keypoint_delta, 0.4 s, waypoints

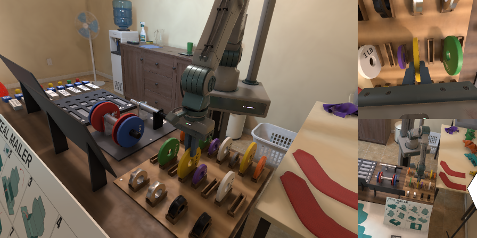R 60 370 495, 1 100 1, -77 0 64, 10. Base. Camera 471, 3 47 88, 100 -7 0

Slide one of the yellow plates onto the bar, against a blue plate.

R484419512492500507507500494 B500500500
